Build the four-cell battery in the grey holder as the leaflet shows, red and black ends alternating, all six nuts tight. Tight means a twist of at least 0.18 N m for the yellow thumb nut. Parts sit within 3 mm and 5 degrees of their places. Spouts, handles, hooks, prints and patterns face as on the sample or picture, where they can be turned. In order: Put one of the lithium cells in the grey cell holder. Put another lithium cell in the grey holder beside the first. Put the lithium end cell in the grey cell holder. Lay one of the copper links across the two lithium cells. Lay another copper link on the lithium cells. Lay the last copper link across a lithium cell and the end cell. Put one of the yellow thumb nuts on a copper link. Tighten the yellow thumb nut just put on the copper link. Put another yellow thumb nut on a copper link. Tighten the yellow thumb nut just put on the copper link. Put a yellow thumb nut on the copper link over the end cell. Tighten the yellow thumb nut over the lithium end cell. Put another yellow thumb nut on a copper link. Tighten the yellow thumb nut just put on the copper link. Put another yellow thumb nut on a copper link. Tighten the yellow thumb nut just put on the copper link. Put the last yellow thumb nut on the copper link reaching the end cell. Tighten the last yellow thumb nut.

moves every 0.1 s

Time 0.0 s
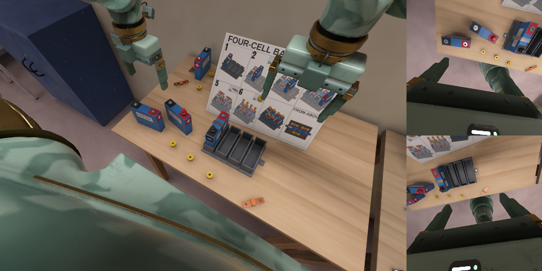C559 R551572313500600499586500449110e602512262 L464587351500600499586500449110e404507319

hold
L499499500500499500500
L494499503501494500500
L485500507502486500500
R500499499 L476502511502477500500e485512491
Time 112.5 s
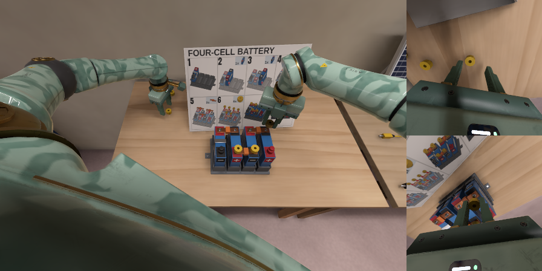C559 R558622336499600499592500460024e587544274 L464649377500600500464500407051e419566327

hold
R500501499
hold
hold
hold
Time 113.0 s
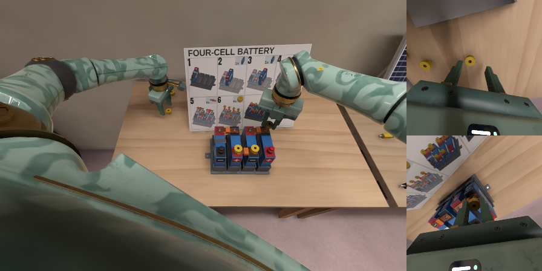C559 R558623336500600499592500460024e587545274 L464649377500600500464500407051e419566327

R499504500501501500500
R499509500502502500500
R499510499
R500507499500504500500
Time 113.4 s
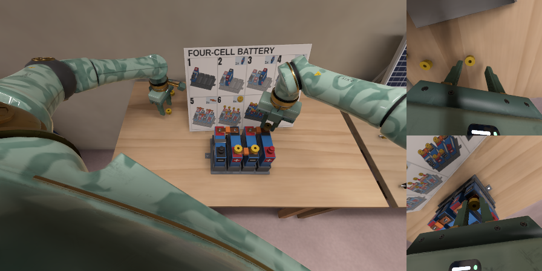C559 R558626336500600500591500458024e587547273 L464649377500600500464500407051e420566327

R500504500500523500500
R500502500500544500500
R500501500501554501500e502509497
R500501500501557501500
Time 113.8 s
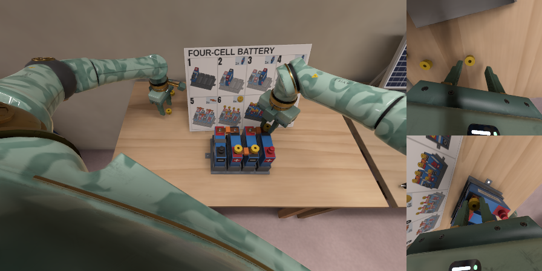C559 R558627336501600500556499417024e586549273 L464649377500600500464500407051e420566327

R500501500501557501500
R499500500502557501500
R500500500502556501500
R500500500502556501500
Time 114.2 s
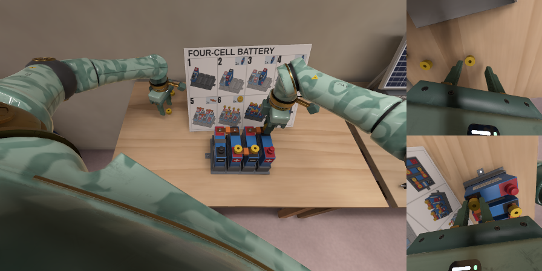C559 R558627336500600499475499403024e586552272 L464649377500600500464500407051e420566327

R500500501502556500500
R500500501502556500500
R500500501502555500500e502511496
R500500501502556500500
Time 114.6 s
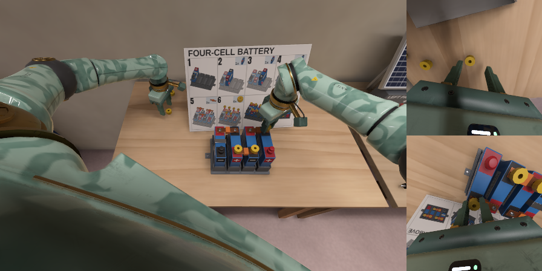C559 R558627336500600498412499453024e586555272 L464649377500600500464500407051e420566327

R500500501502556500500
R500500500502556499500
R500500500502556499500
R500500500502556499500
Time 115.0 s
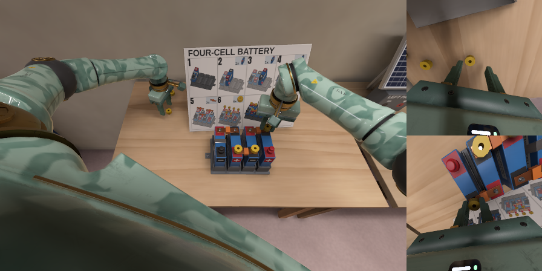C559 R558627336499600499406500534024e586558271 L464649377500600500464500407051e420566327

R500500500502556500500
R501500500501556500500
R500500500501556500500
R500500500501556499500e499500500
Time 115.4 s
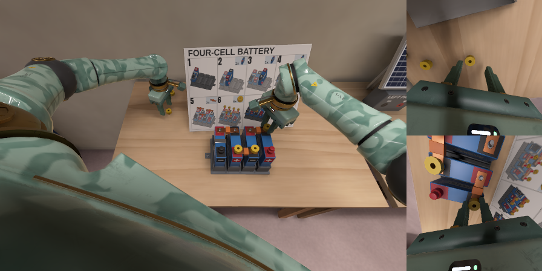C559 R558627336499600500463500593024e586561270 L464649377500600500464500407051e420566327

R500500500500556499500
R500500500501556500500e500499501
R500500500501556500500e502498501
R500500499500556500500
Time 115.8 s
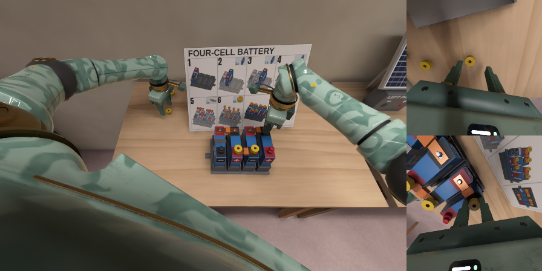C559 R558627336500600500544500590024e586560270 L464649377500600500464500407051e420566327

R500500499500556500500
R500500499500552500500
R500500499500532500500
R500500499500512500500
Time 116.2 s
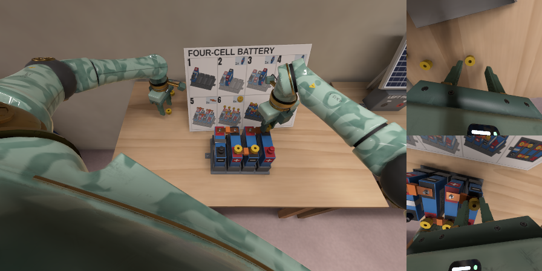C559 R558627336500600500591500541024e585563269 L464649377500600500464500407051e420566327

hold
hold
R500500499500499500510
R500500499500495500500
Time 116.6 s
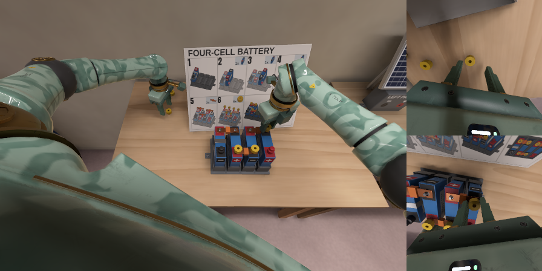C559 R558627336500600500592500540034e585563269 L464649377500600500464500407051e420566327

R500499500500476500500
R500499500500456500500
R500499500500447499500
R500499500500445499500
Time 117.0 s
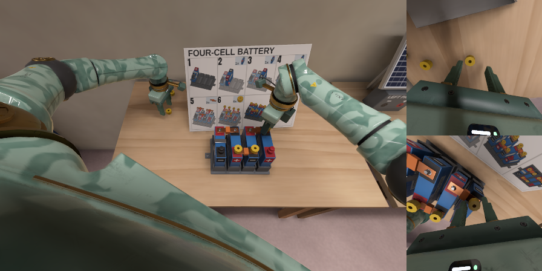C559 R558627336500600500558500582034e586560270 L464649377500600500464500407051e420566327

R500499499500444500500
R500500499499445500500
R500500500500445499500
R500499500500445499500
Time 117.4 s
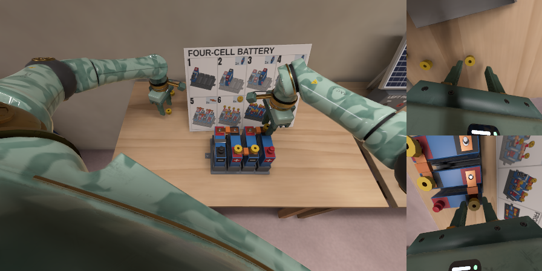C559 R558627336500600500479500598034e586556271 L464649377500600500464500407051e420566327

R500499499500445499500
R500499500500445500500
R500499500500445500500
R500499500500445499500
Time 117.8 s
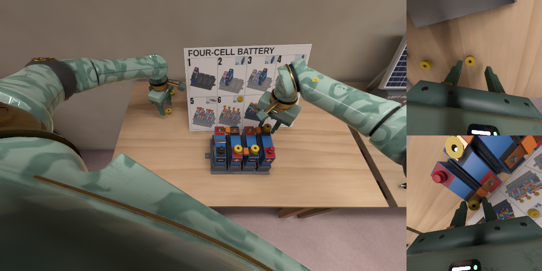C559 R558627336500600500414500551034e587553272 L464649377500600500464500407051e420566327

R500500499500445499500
R500499499499444500500
R500499500499445500500
R500500500500445500500
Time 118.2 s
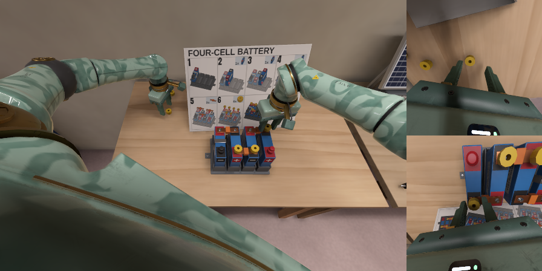C559 R558627336500600500404500471034e586550273 L464649377500600500464500407051e420566327

R500500500500445499500
R500499499500444499500
R500499499500444500500
R500499499500445500500
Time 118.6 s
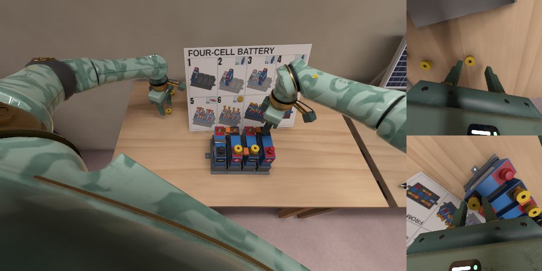C559 R558627336500600500457500410034e586548273 L464649377500600500464500407051e420566327

R500500500500445500500
R500500500499445499500
R500499500500445499500
R499499500500448500500
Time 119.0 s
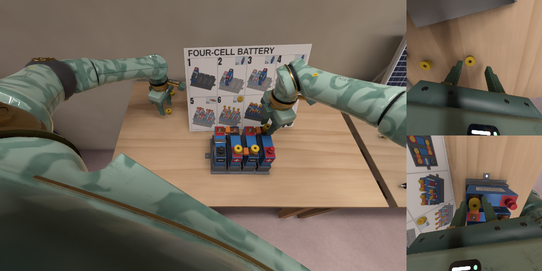C559 R558627336500600501537500407034e586546274 L464649377500600500464500407051e420566327

R500499499500465500500
R500500499500483499466
hold
R500499500500504500500
